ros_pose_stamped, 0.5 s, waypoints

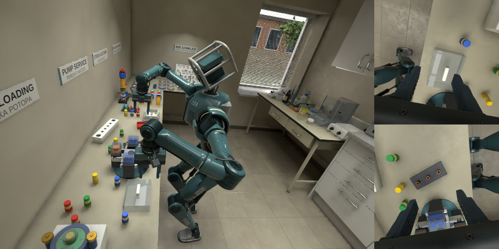R 422 -74 258, 0 0 -100, -100 -4 0, 66. L 327 440 233, -1 -1 -100, 100 3 -1, 54. Base. Camera 303 968 762, -15 -87 -48, -99 9 14
right_pose: {position: {x: 0.4216, y: -0.0742, z: 0.2579}, orientation: {x: -0.720, y: 0.694, z: 0.001, w: 0.002}}
right_gripper: {position: 0.0664}
left_pose: {position: {x: 0.3268, y: 0.4399, z: 0.2332}, orientation: {x: -0.696, y: -0.718, z: 0.005, w: 0.000}}
left_gripper: {position: 0.0544}
base: {forward: 0.0000, left: 0.0000, turn_left: 0.000}

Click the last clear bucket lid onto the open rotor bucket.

finished: true
